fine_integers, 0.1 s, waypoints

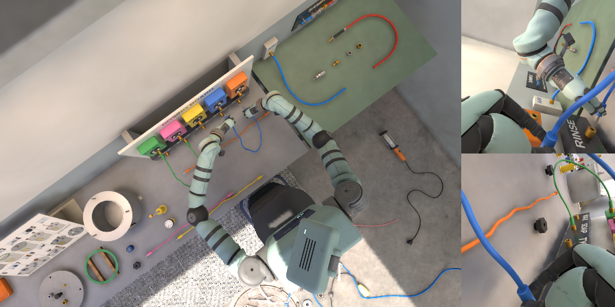R 621 -172 66, 44 0 -90, 0 100 0, 1, tips 11 29 104, 14 47 106, 6 38 52. L 620 -58 195, 46 -28 -84, -1 95 -33, 1, tips 11 -29 104, 13 -48 105, 6 -38 53. Base. Camera 421 56 1323, 6 -3 -100, -60 -80 -1
62060,-17250,6611,-23,26864,-14,132,1063,2857,10401,1414,4738,10562,564,3761,5241,61950,-5781,19510,-1249,26344,-4367,143,1122,-2854,10377,1333,-4757,10539,581,-3757,5266,0,0,0

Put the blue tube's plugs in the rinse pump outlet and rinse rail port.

63154,-17210,6202,61,26861,-2,0,1475,5139,9409,1838,2492,9413,563,3742,5284,63100,-5777,19330,-1285,26307,-4353,0,1522,-5259,9375,1764,-2469,9443,578,-3709,5301,1,9,0
